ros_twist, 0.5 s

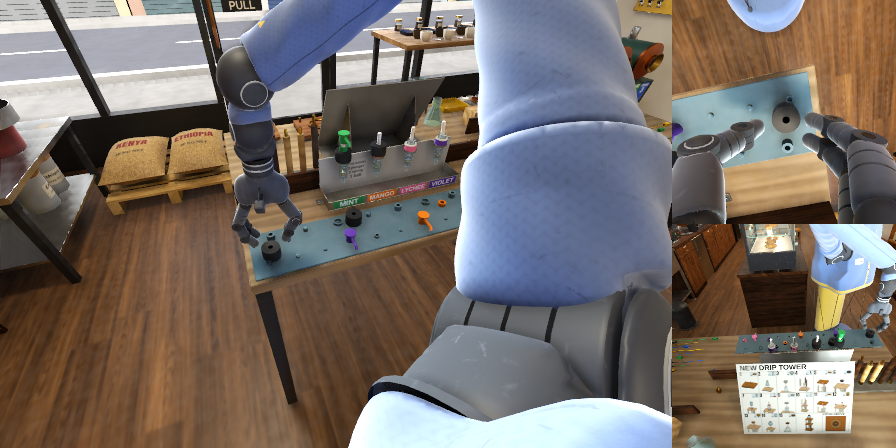R 598 -319 877, 1 2 -100, 65 76 2, 51, tips 0 -38 177, 15 36 178, -15 36 178. Base. Camera 116 -67 1373, 53 -52 -66, -70 -71 0

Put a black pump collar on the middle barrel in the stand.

twist: {linear: {x: 0.000, y: 0.002, z: -0.006}, angular: {x: 0.00, y: 0.00, z: 0.00}}
gripper: {position: 0.051}
thumb: {thumb_x: 0.000, thumb_y: 0.000, thumb_z: 0.000}
index: {index_x: 0.000, index_y: 0.000, index_z: 0.000}
middle: {middle_x: 0.000, middle_y: 0.000, middle_z: 0.000}
cmd_vel: {linear: {x: 0.000, y: 0.000}, angular: {z: 0.000}}
